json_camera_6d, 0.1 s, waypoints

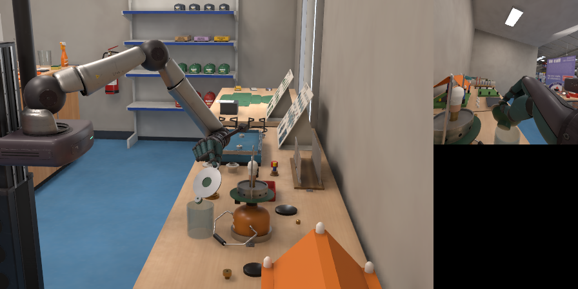R -4 61 1415, 15 73 -67, -50 -52 -69, 0, tips 13 39 123, 17 53 125, 6 44 65, -10 41 58, -22 41 52. Base. Camera 632, 0 -96 -27
{"arm": {"position": [-0.004, 0.061, 1.415], "rotation": [0.850, -0.440, -0.289, -0.504, -0.522, -0.688], "gripper": 0.000, "thumb": [0.013, 0.039, 0.123], "index": [0.017, 0.053, 0.125], "middle": [0.006, 0.044, 0.065], "ring": [-0.010, 0.041, 0.058], "little": [-0.022, 0.041, 0.052]}, "base": [0.000, 0.000, 0.000]}

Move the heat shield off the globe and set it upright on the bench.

{"arm": {"position": [-0.003, 0.054, 1.414], "rotation": [0.850, -0.438, -0.292, -0.504, -0.518, -0.691], "gripper": 0.000, "thumb": [0.022, 0.075, 0.104], "index": [0.024, 0.020, 0.103], "middle": [0.006, 0.044, 0.064], "ring": [-0.010, 0.041, 0.057], "little": [-0.021, 0.041, 0.052]}, "base": [0.000, 0.000, 0.000]}
